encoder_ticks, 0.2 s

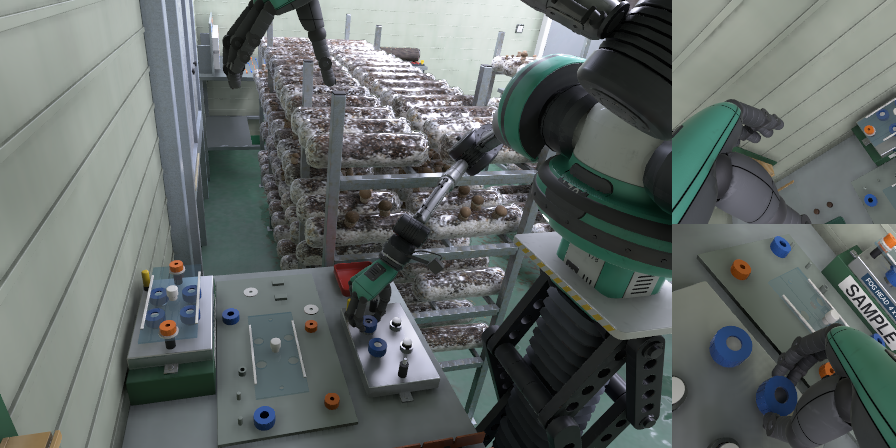R joints -12 56 -32 123 16 -45 37, 326 -192 58, -1 2 -100, 94 33 0, 30, tips 13 23 124, 24 69 125, 6 68 125, -10 42 56, -22 42 51. L joints 121 5 -85 61 -98 91 -124, 533 -52 605, 0 0 -100, -100 0 0, 96, tips 15 12 123, 21 -106 124, 4 -106 125, -13 -107 122, -28 -104 102. Torso joints 448. Base. Camera 603 526 720, -22 -85 -48, -97 22 6
1917,2688,1684,3443,2233,1534,2465,30,13,23,124,24,69,125,6,68,125,-10,42,56,-22,42,51,3419,2109,1081,2746,935,3082,633,96,15,12,123,21,-106,124,4,-106,125,-13,-107,122,-28,-104,102,448,0,0,2048

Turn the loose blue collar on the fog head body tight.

1847,2496,1738,3464,1971,1311,2697,16,17,38,121,23,63,124,6,62,123,-11,42,56,-21,42,51,3419,2111,1081,2748,935,3081,633,96,15,12,123,21,-106,124,4,-106,125,-13,-107,122,-28,-104,102,448,0,0,2048
